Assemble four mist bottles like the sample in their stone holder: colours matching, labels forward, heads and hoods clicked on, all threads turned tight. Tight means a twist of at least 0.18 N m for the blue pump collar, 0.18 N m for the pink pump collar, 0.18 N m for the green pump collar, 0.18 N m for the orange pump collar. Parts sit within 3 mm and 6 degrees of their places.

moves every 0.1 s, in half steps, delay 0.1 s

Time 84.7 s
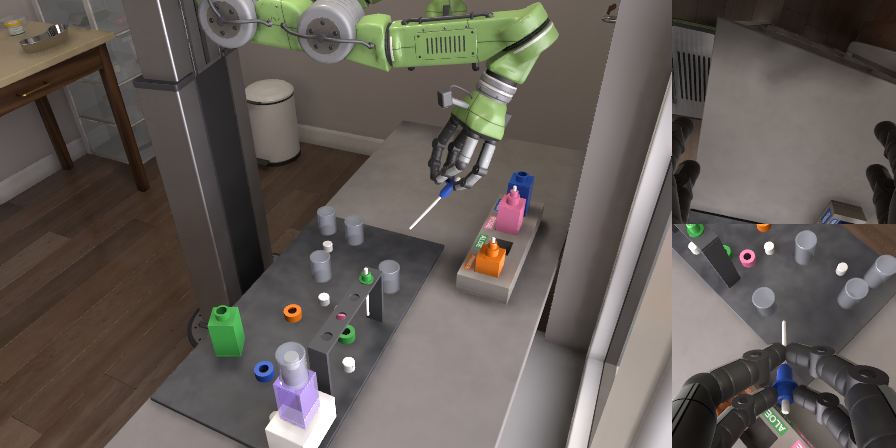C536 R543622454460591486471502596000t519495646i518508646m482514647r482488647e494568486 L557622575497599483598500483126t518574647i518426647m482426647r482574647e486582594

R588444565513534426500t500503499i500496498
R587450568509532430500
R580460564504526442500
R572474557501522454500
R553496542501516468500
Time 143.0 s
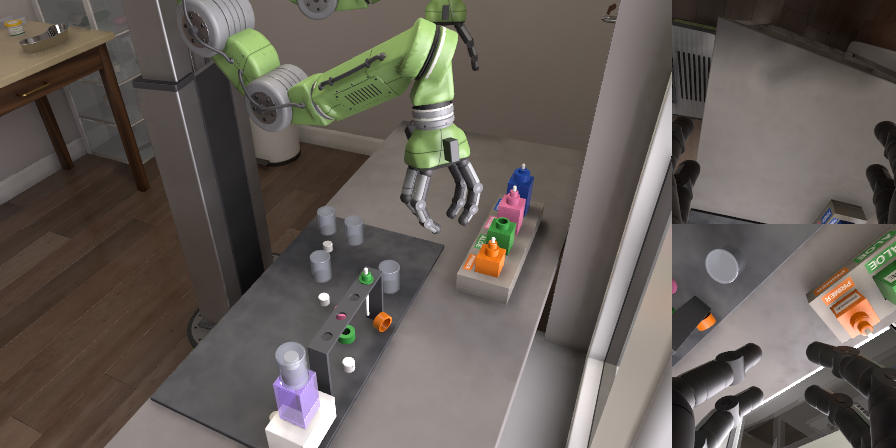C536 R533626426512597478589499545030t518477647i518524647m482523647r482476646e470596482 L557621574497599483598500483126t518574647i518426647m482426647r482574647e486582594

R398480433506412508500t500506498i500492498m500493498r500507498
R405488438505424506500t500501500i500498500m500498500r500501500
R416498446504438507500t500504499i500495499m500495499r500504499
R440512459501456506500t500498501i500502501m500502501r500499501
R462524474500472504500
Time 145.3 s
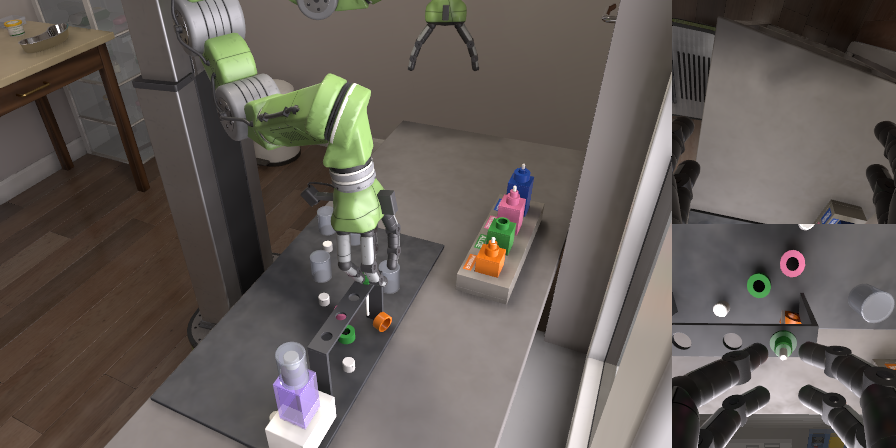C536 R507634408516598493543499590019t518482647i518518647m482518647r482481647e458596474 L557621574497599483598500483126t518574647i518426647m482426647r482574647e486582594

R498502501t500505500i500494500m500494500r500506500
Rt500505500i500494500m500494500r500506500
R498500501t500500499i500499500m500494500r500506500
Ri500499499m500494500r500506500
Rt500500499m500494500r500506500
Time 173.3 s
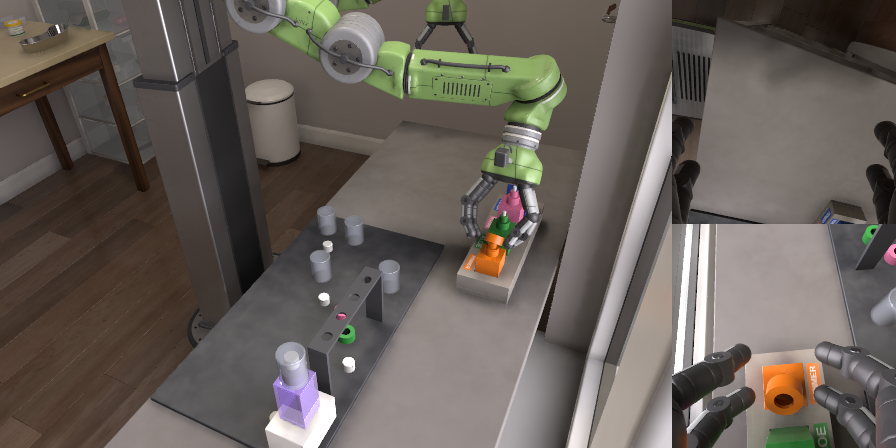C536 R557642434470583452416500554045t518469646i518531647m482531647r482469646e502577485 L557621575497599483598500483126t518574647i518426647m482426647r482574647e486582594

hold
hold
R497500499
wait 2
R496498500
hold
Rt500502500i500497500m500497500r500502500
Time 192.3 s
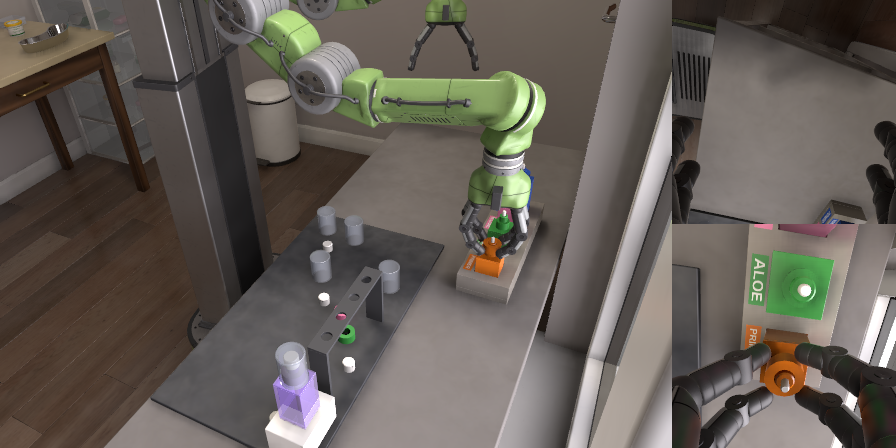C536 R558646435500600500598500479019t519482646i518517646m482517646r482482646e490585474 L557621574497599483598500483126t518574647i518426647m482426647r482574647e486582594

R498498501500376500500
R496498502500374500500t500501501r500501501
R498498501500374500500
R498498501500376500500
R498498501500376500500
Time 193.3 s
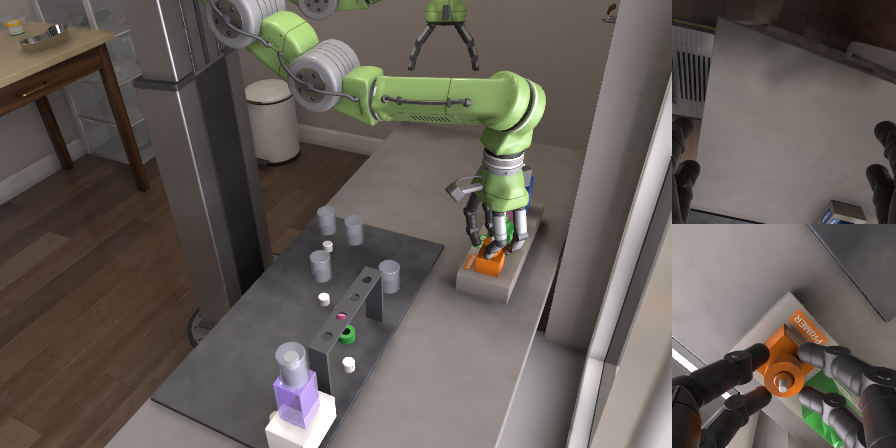C536 R558646435500600500456500590020t518482647i518518647m482518646r482482647e490584474 L557621574497599483598500483126t518574647i518426647m482426647r482574647e486583594

R498498501500374500500
R496498502500374500500
R498498501500374500500
R498498501500376500500t500503500i500497500m500499501r500503500
R498498501500376500500t500506500i500495500m500496501r500506500
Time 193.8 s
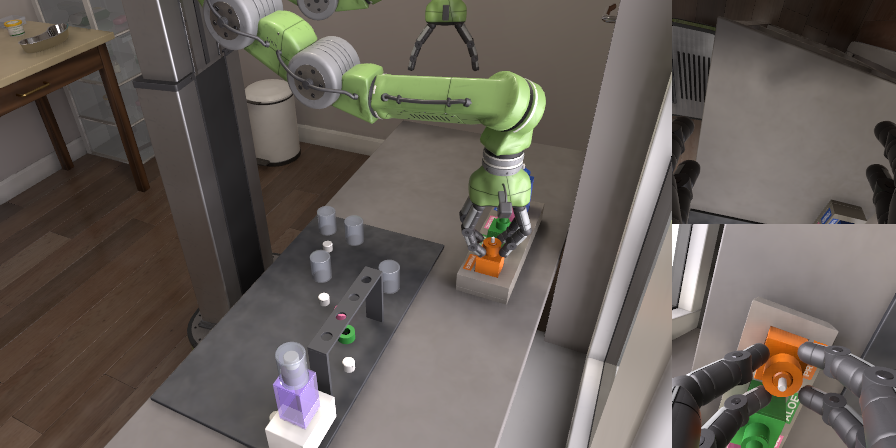C536 R558646435500600500400500500020t518482647i518518647m482518646r482482647e490582474 L557621574497599483598500483126t518574647i518426647m482426647r482574647e486583594

R498498501500380500500t500506500i500495500
R498498501500420500500t500505500i500495500m500494500r500506500
R496498502500466500500i500495500m500494500
Rt500504498i500494498m500493497r500507497
R498498501t500508496i500490495m500489494r500512494
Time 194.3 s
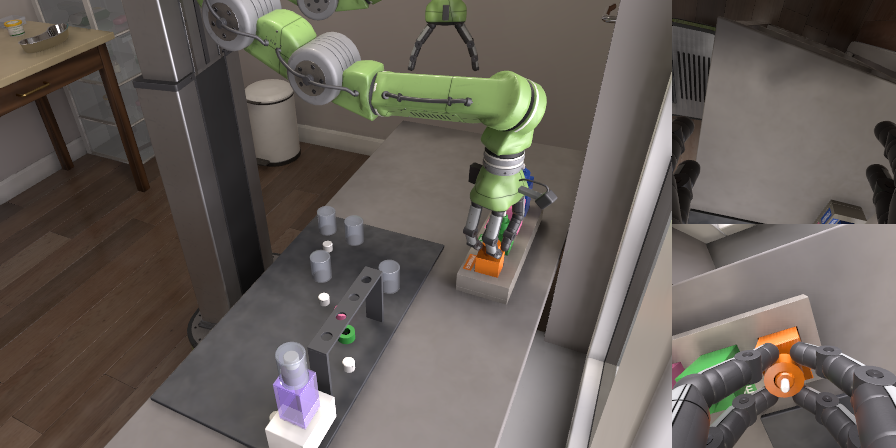C536 R558646435500600500431500428006t518490647i518512647m482513647r482488648e491581474 L557621574497599483598500483126t518574647i518426647m482426647r482574647e486583594

R498498501500506500500t500507497m500490495
R498498501500546500500t500505498i500493497m500493497r500509496
R498498501499592498500t500505498i500492497m500491497r500510496
R498498501499618498500t500506497i500491496m500490496r500511495
R498498501500624500500t500508496i500489494m500488494r500513494
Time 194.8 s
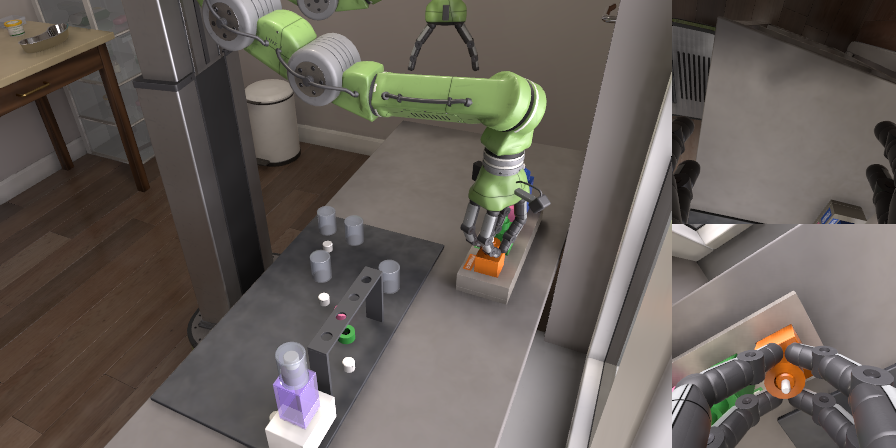C536 R558646435500600500412500453001t519492646i518509645m482510645r482491645e490581474 L557621574497599483598500483126t518574647i518426647m482426647r482574647e486583594

R498498501500626500500t500509496i500488494m500487494r500514494
R498498501500626500500t500509496i500487494m500486494r500514493
R498498501500624500500t499509496i500487494m500486494r500515493
R498498501500624500500t499509496i500486494
R496498502500626500500i500487494
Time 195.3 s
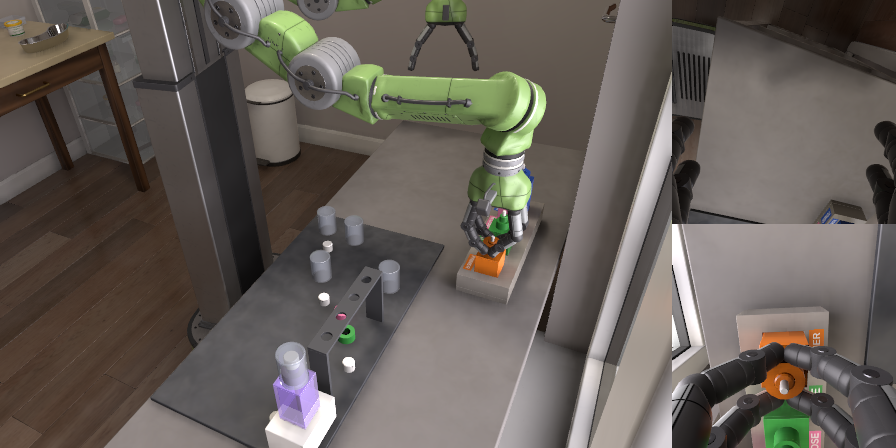C536 R558646435500600500419500558000t519494645i518508644m482509645r482492645e491583473 L557621574497599483598500483126t518574647i518426647m482426647r482574647e486583594

R496498502500626500500
R498498501500626500500
R498498501500624500500t499508497i500488495m500487495r500514494
R498498501500624500500i500489495m500488495r500513495
R498498501500626500500t499507497
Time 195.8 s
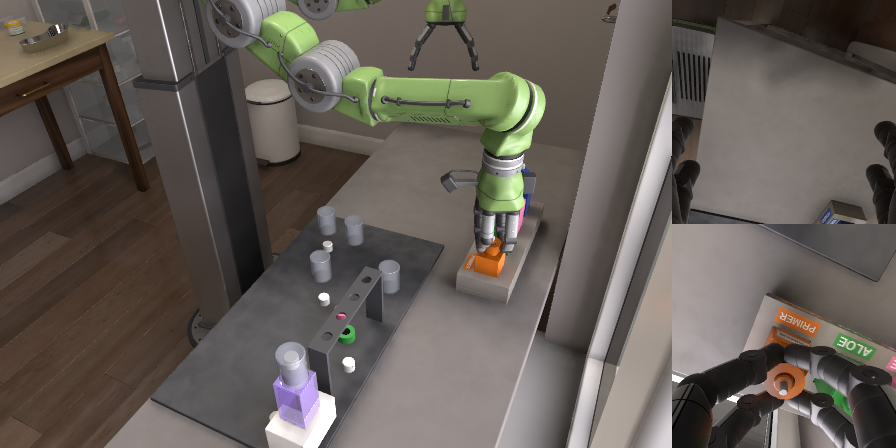C536 R558647435500600500517500599000t519494645i518507645m482509645r482492645e490584473 L557621574497599483598500483126t518574647i518426647m482426647r482574647e486583594

R498500501500626500500t499506497i500491496m500490496r500511495
R498500501500624500500t499504498i500493497m500492497r500508496
R498498501500624500500t499503499i500495499m500494498r500507498
R498498501500626500500t500503499i500496499m500495498r500505498
R498498501500626500500t500502499i500496499m500495498
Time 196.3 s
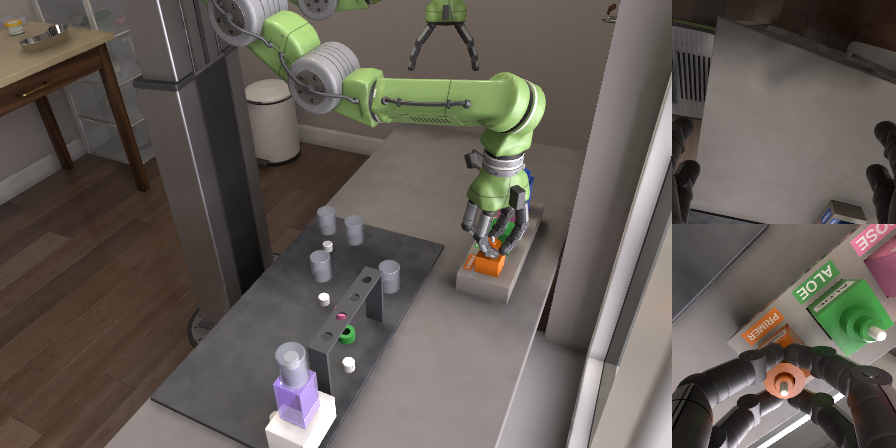C536 R558647435500600500596500529000t519493646i518508645m482510646r482492646e490585473 L557621574497599483598500483126t518574647i518426647m482426647r482574647e486583594

R498498501500622500500i500498499m500497499r500504498
R498498501500594500500t500501500i500499500m500499500r500502500
R498498501499564498500t499500500i500501500m500500499r500499500
R498498501499546498500t500499500i500501500m500501500r500499500
R496498502500542500500t500498500i500502500m500501500r500498500
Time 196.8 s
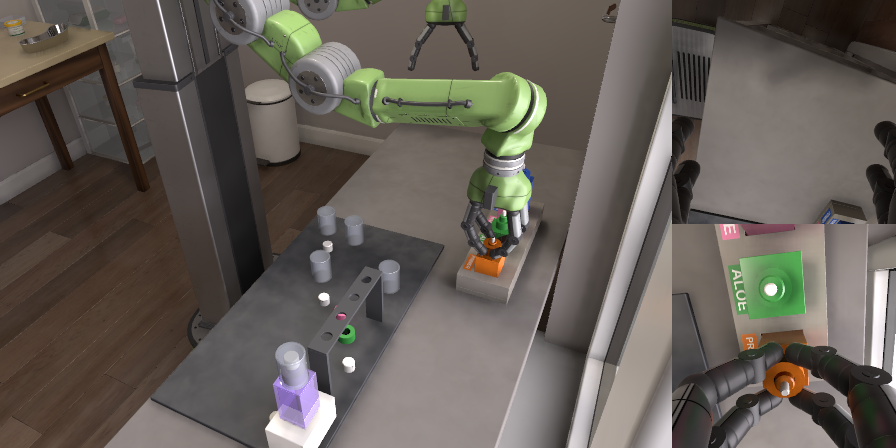C536 R558647435500600500581500442001t519492646i518509646m482511646r482491647e491585473 L557621574497599483598500483126t518574647i518426647m482426647r482574647e486583594

R498498501500540500500t500497500i500503500m500502500r500497500
R498498501500538500500t499493500i500506500m500505500r500494500
R498498501500526500500t499490500i500510500m500509500r500491500
R498498501500504500500t499491500i500510501m500506500r500491500
R496498502500456500500t500497500i500505501m500502500r500495500
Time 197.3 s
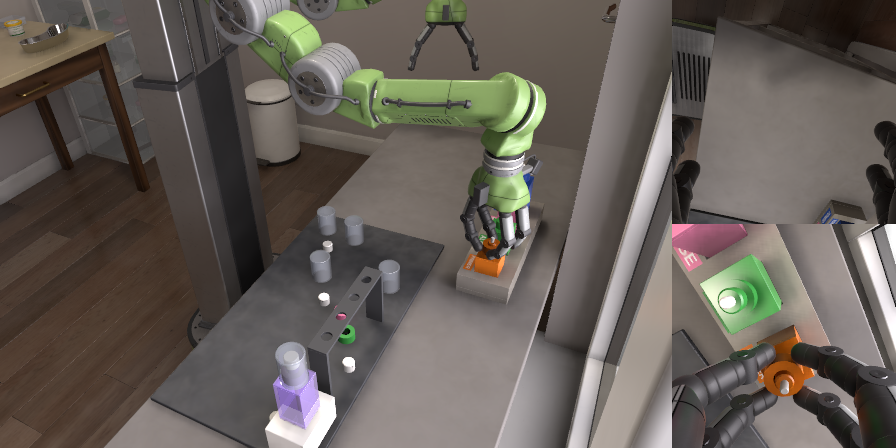C536 R558647435500600500558500418014t519485646i518515646m482516646r482485646e491585473 L557621574497599483598500483126t518574647i518426647m482426647r482574647e486583594

R496498502500410500500i500500501r500499500
R498498501500382500500i500498500r500501500
R498498501500376500500
R498498501500376500500
R498500501500376500500
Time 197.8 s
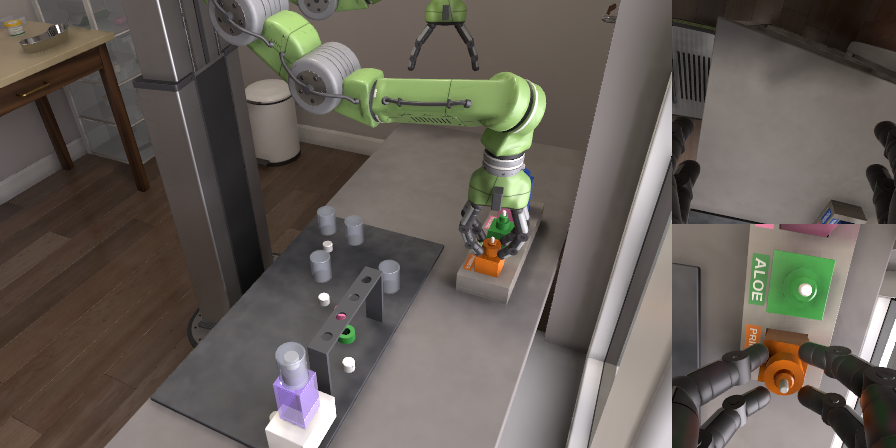C536 R558647435500600500598500480021t518482646i518519647m482518646r482481646e491585473 L557621574497599483598500483126t518574647i518426647m482426647r482574647e486583594

R498498501500374500500
R496498502500374500500
R498496501500376500500
R498498501500376500500
R498500501500374500500
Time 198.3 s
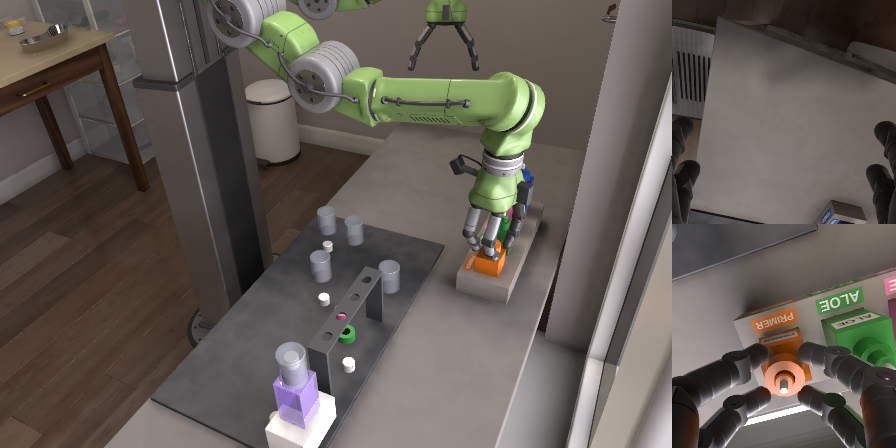C536 R558647435500600500561500579020t518482646i518518646m482518646r482482646e490584474 L557621574497599483598500483126t518574647i518426647m482426647r482574647e486583594

R498500501500374500500
R498498501500376500500
R498496501500376500500
R496498502500374500500
R498498501500374500500
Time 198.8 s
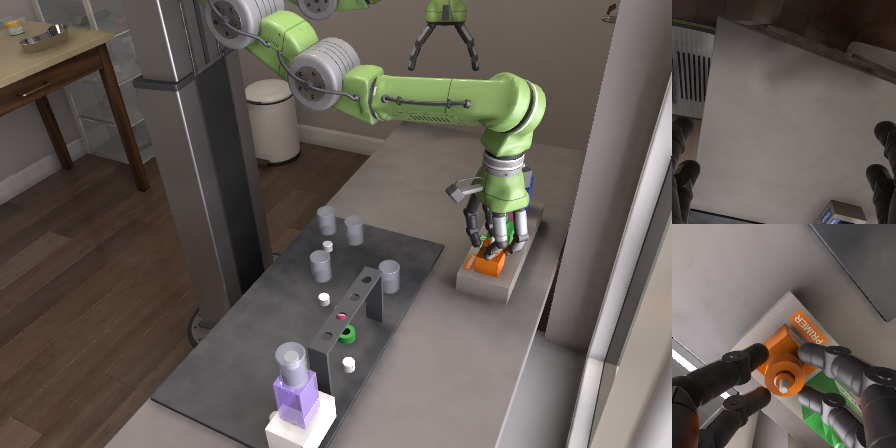C536 R558647435500600500456500590020t518482646i518518646m482518646r482482646e490583473 L557621574497599483598500483126t518574647i518426647m482426647r482574647e486583594

R498500501500376500500
R498496501499376498500
R496498502500374500500e500500500
R498498501500374500500
R498498501500376500500
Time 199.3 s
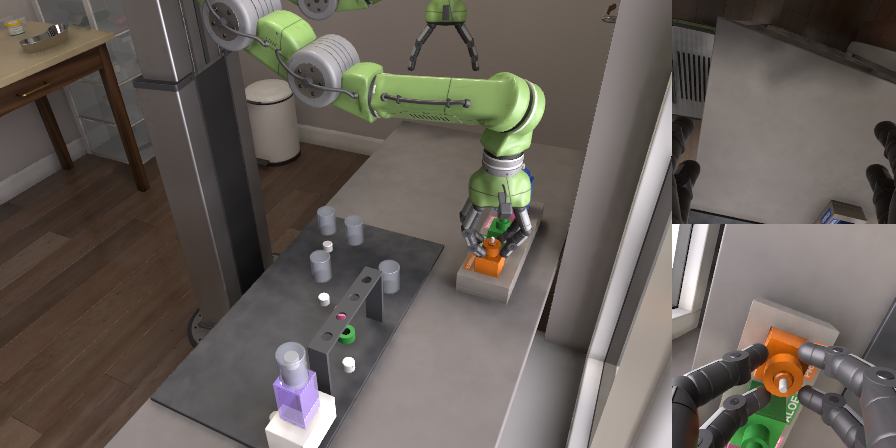C536 R557647435500600500400500499020t518482646i518518646m482518646r482482646e490582474 L557621574497599483598500483126t518574647i518426647m482426647r482574647e486583594

R498498501500376500500t500501500i500498500m500499500r500501500
R498498501500376500500t500504500i500495500m500496500r500504500
R498498501500380500500
R498498501500420500500t500504500i500495500m500496500r500504500
R496500502500466500500t500504500i500495500m500496500r500504500
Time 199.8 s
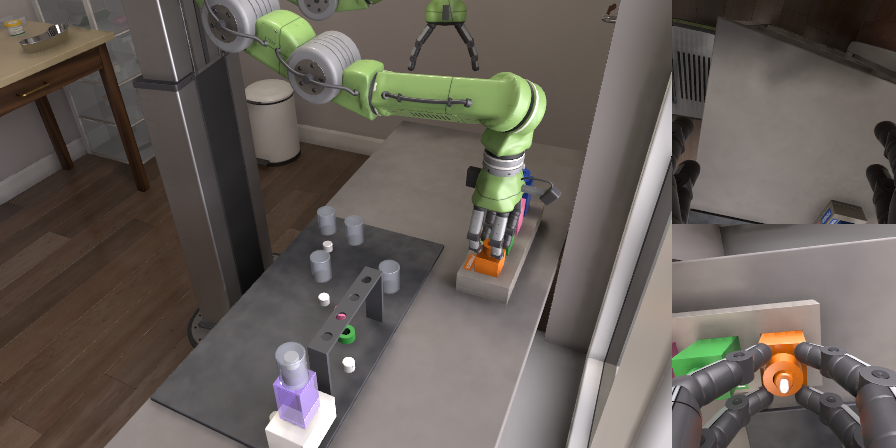C536 R558647435500600500455500411014t518485646i518515647m482515646r482484646e491580473 L557621574497599483598500483126t518574647i518426647m482426647r482574647e486583594

R498498501t500504500m500496500r500504500
Rt500502500i500499500m500499500r500502500
R498498501500506500500t500502498i500495497m500496498r500504498
R496498502500546500500t500505497i500490495m500491496r500509496
R498498501500592500500t500507497i500488495m500489495r500511495
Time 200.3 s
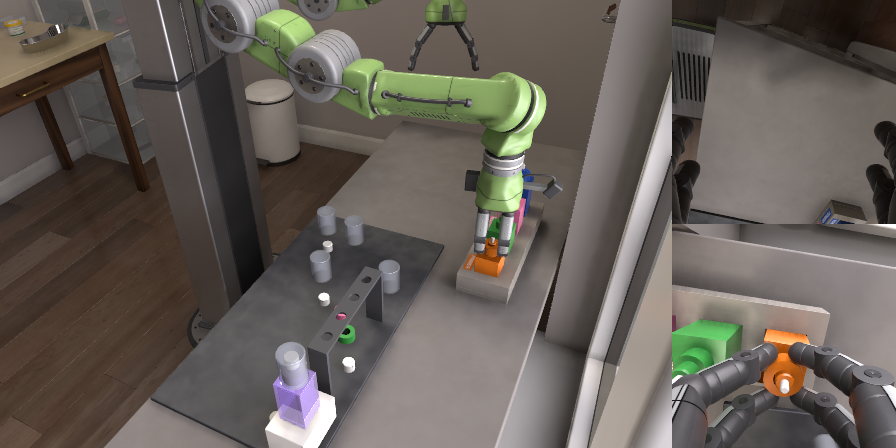C536 R558647435500600500468500405006t518488646i518511646m482512646r482488646e491580473 L557621574497599483598500483126t518574647i518426647m482426647r482574647e486583594

R498498501499618498500t500507497
R498498501499624498500t500508497i500490496m500490496r500511496
R498498501500624500500t500509497i500488495m500488495r500512495
R498498501500624500500t500509496i500487494r500513494
R498498501500624500500t500510496i500486494m500486494r500514494
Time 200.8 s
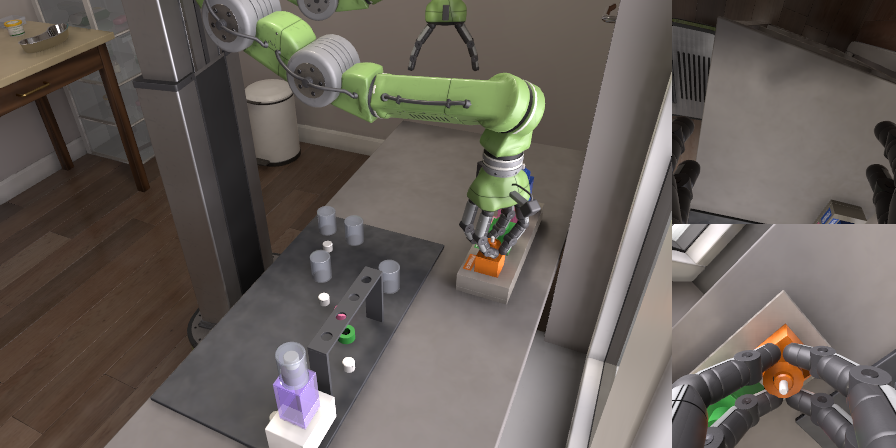C536 R558647435500600500404500472001t519491645i518507645m482508645r482491645e490582473 L557621574497599483598500483126t518574647i518426647m482426647r482574647e486583594

R498498501500626500500
R498498501500626500500i500485493
R498498501498624501500m500486494r500515493
R498498501498624501500
R498498501500624500500
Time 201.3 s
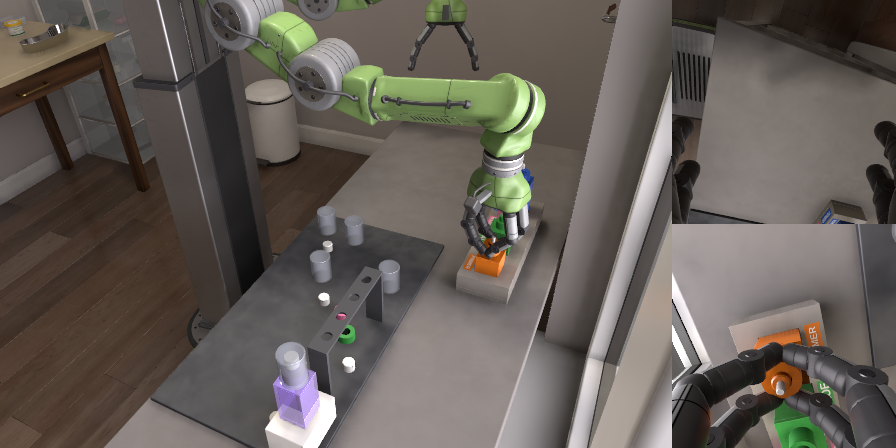C536 R558647435500600500433500574000t520493645i518505645m482507644r482492645e490583473 L557621574497599483598500483126t518574647i518426647m482426647r482574647e486583594

R498498501499624498500
R497498499500624500500
R497498499500626500500
R498498501500626500500
R496500502500624500500
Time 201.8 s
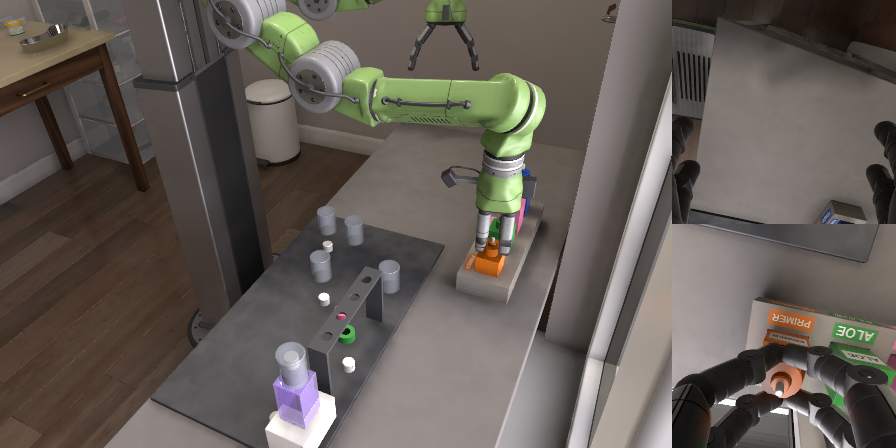C536 R558647435500600500537500593000t520493645i518505645m482507645r482492645e490584473 L557621574497599483598500483126t518574647i518426647m482426647r482574647e486583594

R496500502500624500500
R498498501500624500500
R498498501500626500500
R498498501500626500500
R496498502500624500500
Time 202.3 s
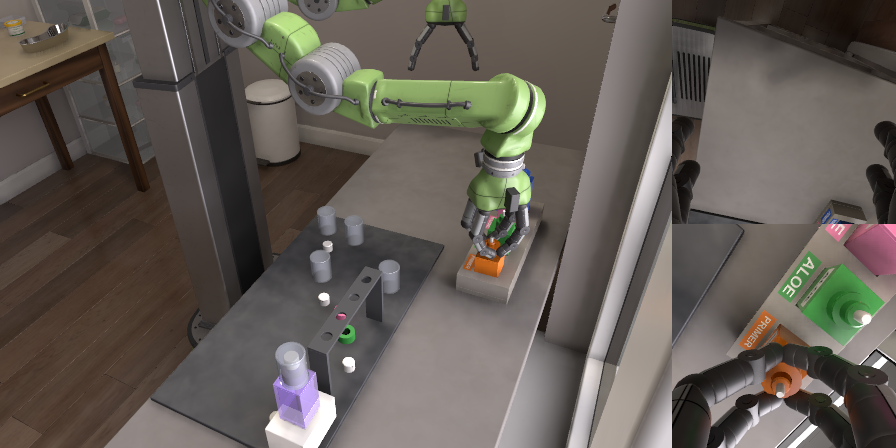C536 R558647435500600500600500508000t520493645i518505645m482507645r482491645e490585473 L557621574497599483598500483126t518574647i518426647m482426647r482574647e486583594

R496498502500624500500t499504498i500492496m500491496r500510496
R496498502500620500500t499496501i500503500m500502500r500500499
R498498501500580500500t499490502i500511502m500509502r500492501
R498498501500526500500t499489502i500513502m500510502r500491501
R498498501500460500500t499490502i500513502m500510502r500491502
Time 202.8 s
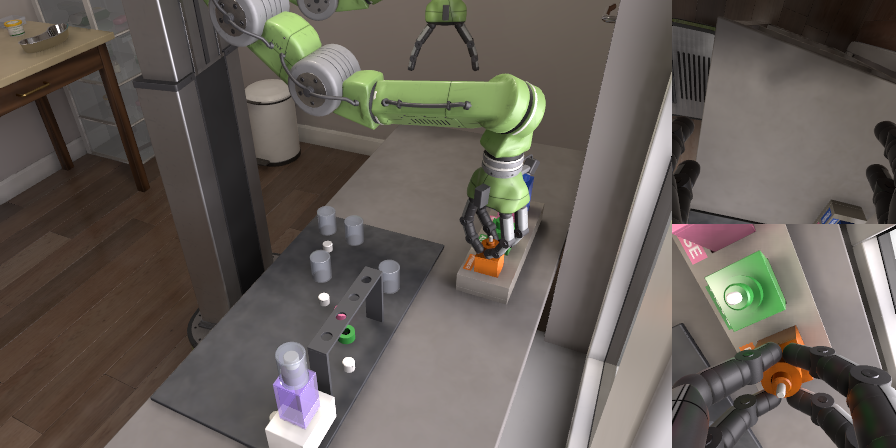C536 R558647435500600500561500421002t519490645i518508645m482510645r482489645e491586473 L557621574497599483598500483126t518574647i518426647m482426647r482574647e486583594

R496500502500410500500t499492501i500506501m500505501r500493501
R498498501499382498500t500498500i500501500m500501500r500497501
R498498501500376500500t500501500r500501500
R498498501500374500500
R499498503500376500500t500502500
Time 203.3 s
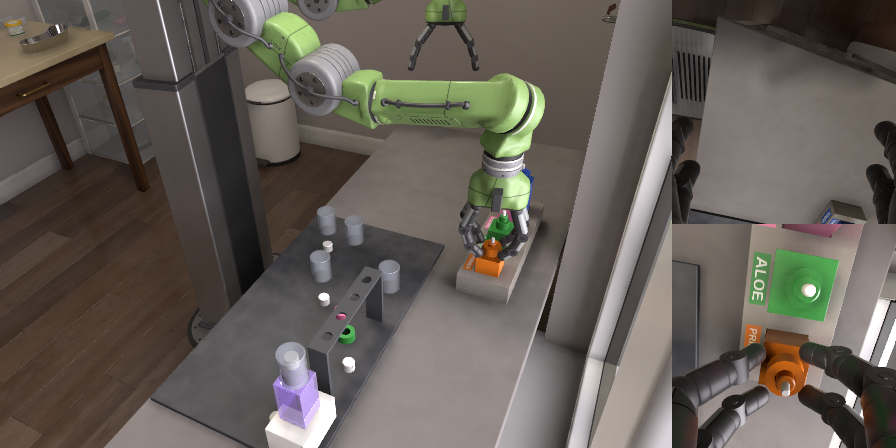C536 R557647435500600500598500481023t519480647i518519647m482518647r482480647e490585474 L557621574497599483598500483126t518574647i518426647m482426647r482574647e486583594

R498498501500376500500
R498498501500374500500
R498498501500374500500
R496498502500374500500
R498498501500376500500
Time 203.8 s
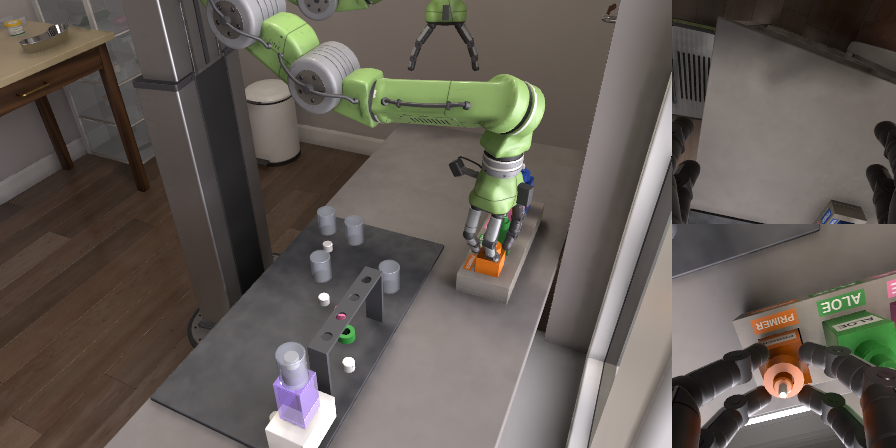C536 R558647435500600500560500580020t518482647i518519647m482518647r482482647e490584474 L557621574497599483598500483126t518574647i518426647m482426647r482574647e486583594

R498498501500376500500
R498498501500376500500
R498498501500374500500
R498498501500374500500
R498498501500376500500
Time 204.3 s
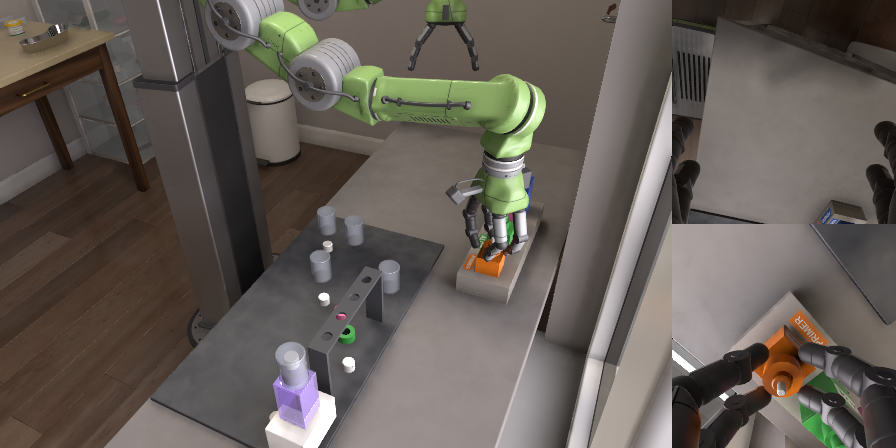C536 R558647435500600500454500589020t518482647i518519647m482518647r482482647e491583473 L557621574497599483598500483126t518574647i518426647m482426647r482574647e486583594

R498498501499376498500
R496498502499376498500
R498498501500374500500
R498498501500374500500t500503500i500498500m500497500r500503500e504498498 Le502498499
R498498501500376500500t500506500i500495500m500495500r500506500
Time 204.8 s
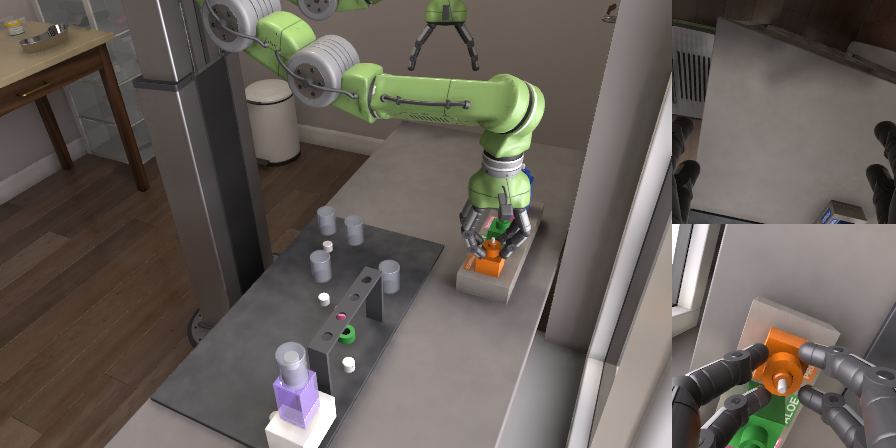C536 R557647435500600500400500498020t518482647i518519647m482518647r482482647e490581473 L557621574497599483598500483126t518574647i518426647m482426647r482574647e486583594

R496498502500382500500i500495500m500495500
R498498501500420500500t500506500i500495500m500495500r500506500
R498498501500466500500i500495500m500495500
Rt500503498i500496498m500495498r500505498
Rt500506497i500491496m500490496r500510496
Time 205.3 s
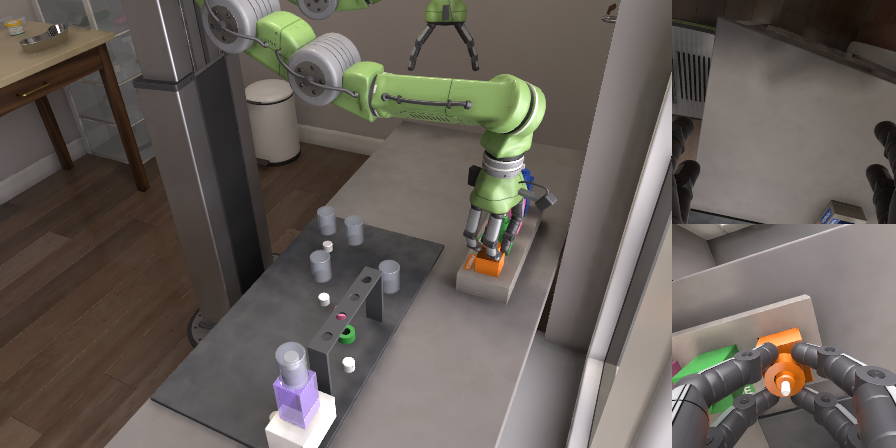C536 R558647435500600500432500426007t519489647i518513647m482512647r482489647e491581473 L557621574497599483598500483126t518574647i518426647m482426647r482574647e486582594

R498498501500506500500t500506497
R498498501499542498500t500507497i500490496m500490495r500511495
R498498501499586498500t500507497i500489496m500489495r500511495
R498498501500610500500t500508496i500489495m500488494r500512494
R498498501500616500500t500510496i500488495m500487494r500513494
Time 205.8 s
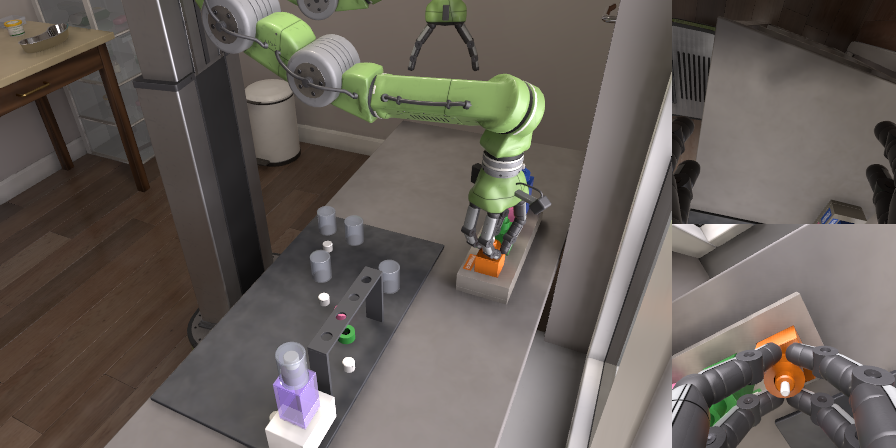C536 R558647435500600500414500449001t519491646i518509645m482509645r482492645e490582474 L557621574497599483598500483126t518574647i518426647m482426647r482574647e486582594

R498498501500616500500t499510495i500487494m500485493r500514493
R496498502500618500500t499510495i500486493r500515493
R498498501500618500500
R498498501500618500500i500486494
R498498501500616500500
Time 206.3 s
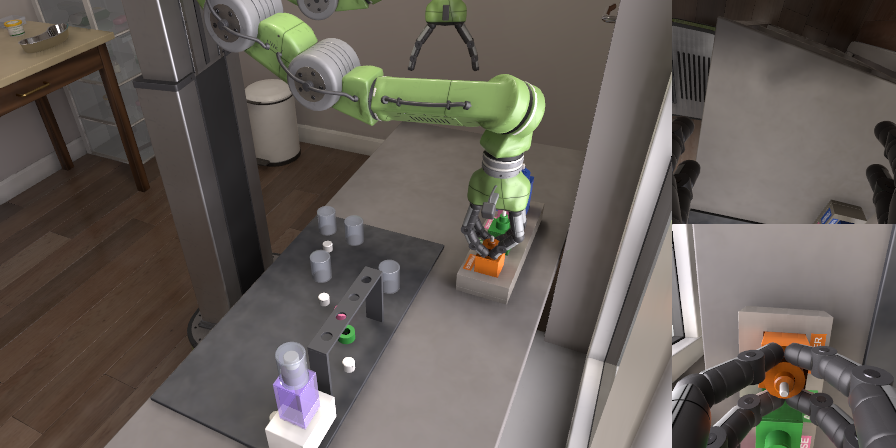C536 R558647435500600500413500549000t519493645i518508645m482508645r482493645e490583474 L557621574497599483598500483126t518574647i518426647m482426647r482574647e486582594

R498498501500616500500
R498498501500618500500
R496498502500618500500
R496498502500616500500
R498498501500616500500
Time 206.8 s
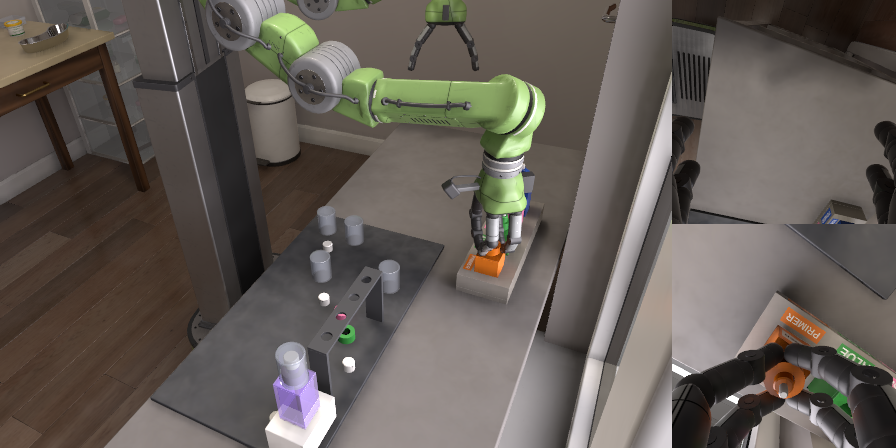C536 R558647435500600500498500600000t519493645i518508645m482508645r482493645e490585474 L557621574497599483598500483126t518574647i518426647m482426647r482574647e486582594

R498498501500618500500t499509496i500487494m500486494r500513494
R498498501500618500500
R498500501500618500500
R498500501500616500500
R498498501500616500500i500488494m500487494r500512494
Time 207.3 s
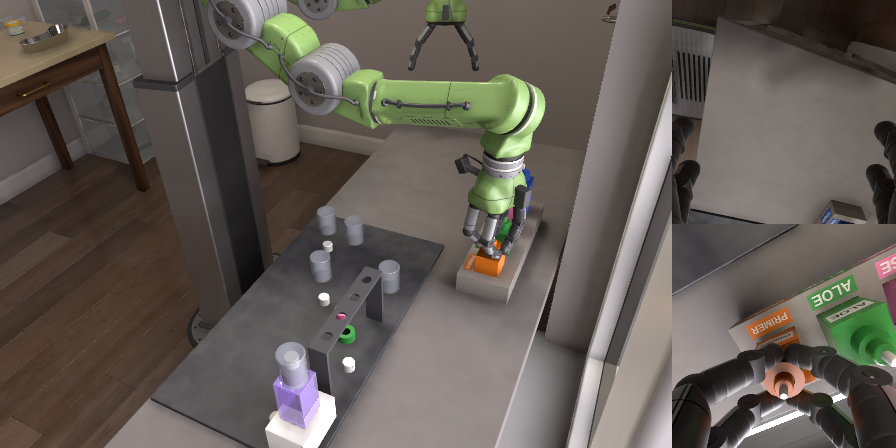C536 R558648435500600500586500552000t519493645i518508645m482508645r482493645e490585474 L557621574497599483598500483126t518574647i518426647m482426647r482574647e486582594

R498498501500618500500t500507497i500490496m500490496r500510496
R496498502500618500500t500503499i500496499m500496499r500504499
R496498502500612500500t500499500i500501500m500501500r500499500
R498498501500574500500i500501500
R498498501500526500500t500499499i500502499m500501499r500498499
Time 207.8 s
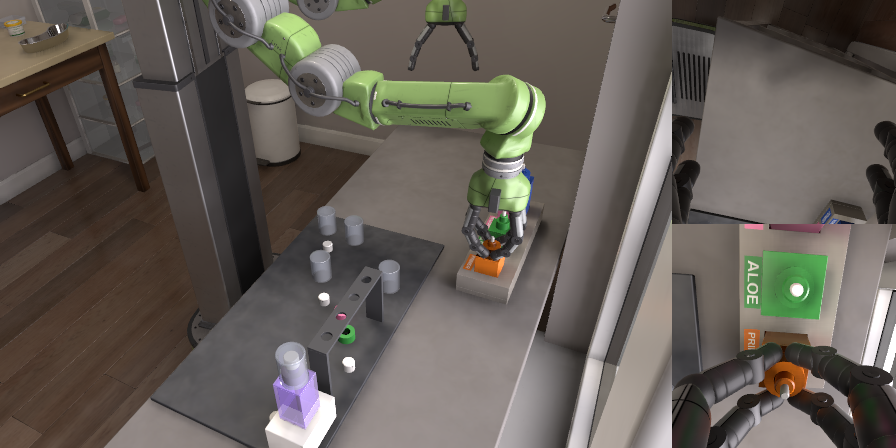C536 R558648435500600500588500453002t519491646i518509646m482510646r482492646e491586473 L557621574497599483598500483126t518574647i518426647m482426647r482574647e486582594

R498498501499468498500t500499499i500503500m500501499r500497500
R498498501499422498500t500495500i500507501m500504500r500493501
R498496501500400500500t499493500i500509501m500507500r500490501
R496498502500394500500t499493501i500510501m500506501r500490501
R498498501500392500500t500497501i500504501m500503501r500495501
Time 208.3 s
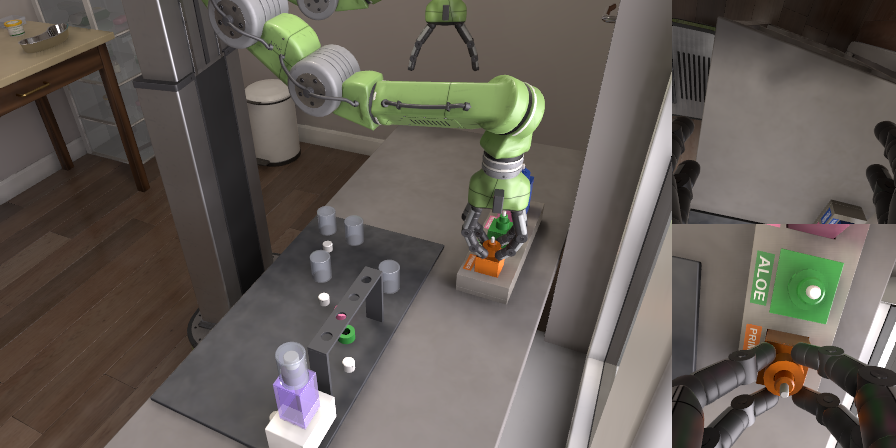C536 R558648435500600500599500483013t519485646i518515646m482515646r482486646e490586474 L557621574497599483598500483126t518574647i518426647m482426647r482574647e486582594

R496500502500392500500t500499501
R498498501500394500500i500498500r500501500
R498498501500394500500t500502500i500498500m500498500r500502500
R498498501500392500500t500505500i500495500m500495500r500505500
R498498501498396501500t500505500m500495500r500505500
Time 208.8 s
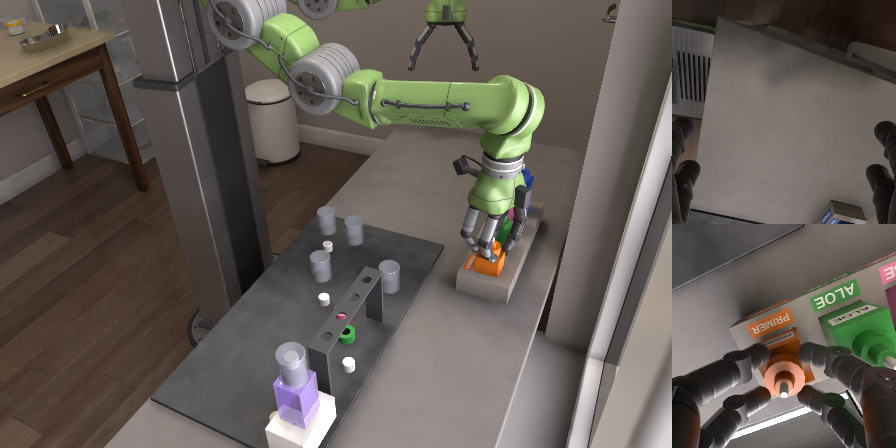C536 R558648435500600500571499571019t518483647i518518646m482518647r482482647e490585474 L557621574497599483598500483126t518574647i518426647m482426647r482574647e486582594

R498498501498432501500t500505500i500495500m500495500r500505500
R498498501500472500500t500504500i500495500m500495500r500505500
Rt500501500i500499500m500499500r500501500
Rt500506498i500492497m500492497r500508497
R498498501500502500500t500510496i500486494m500485494r500514494
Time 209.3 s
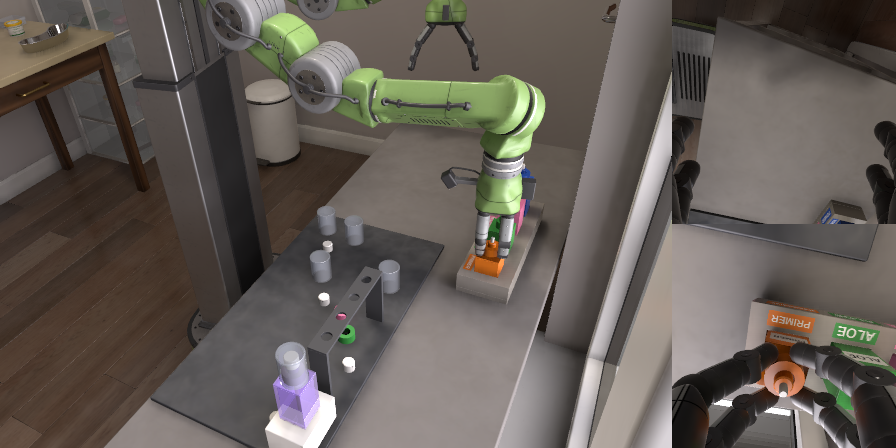C536 R558648435500600500527500596007t519489647i518512647m482512647r482488647e490584474 L557621574497599483598500483126t518574647i518426647m482426647r482574647e486582594

R498500501500514500500t500513494i500482492m500481491r500518492
R498500501500528500500
R498500501500538500500i500486493
R498498501500540500500
R498498501500540500500
